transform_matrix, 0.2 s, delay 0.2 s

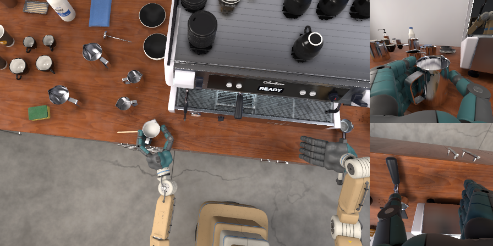R 647 -230 113, 33 2 -94, -9 100 -1, 156, tips 0 -96 181, 43 93 184, 14 93 184, -14 93 184, -43 93 184. L 634 568 67, 91 40 -8, 40 -91 -1, 81, tips 0 58 180, 43 -48 184, 14 -48 184, -14 -48 184, -43 -48 184. Camera 491 386 1335, 16 2 -99, 11 -99 -1
right matrix: -0.941 -0.090 0.327 0.647 -0.087 0.996 0.025 -0.230 -0.328 -0.005 -0.945 0.113; gripper: 0.156; thumb: 0.000 -0.096 0.181; index: 0.043 0.093 0.184; middle: 0.014 0.093 0.184; ring: -0.014 0.093 0.184; little: -0.043 0.093 0.184
left matrix: 0.077 0.404 0.911 0.634 0.029 -0.915 0.403 0.568 0.997 -0.005 -0.082 0.067; gripper: 0.081; thumb: 0.000 0.058 0.180; index: 0.043 -0.048 0.184; middle: 0.014 -0.048 0.184; ring: -0.014 -0.048 0.184; little: -0.043 -0.048 0.184

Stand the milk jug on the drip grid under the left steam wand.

right matrix: -0.941 -0.090 0.327 0.647 -0.087 0.996 0.024 -0.231 -0.328 -0.006 -0.945 0.112
left matrix: 0.075 0.404 0.912 0.634 0.033 -0.915 0.402 0.567 0.997 0.000 -0.082 0.067; gripper: 0.064; thumb: 0.000 0.031 0.176; index: 0.043 -0.040 0.183; middle: 0.014 -0.038 0.183; ring: -0.014 -0.039 0.183; little: -0.043 -0.039 0.183
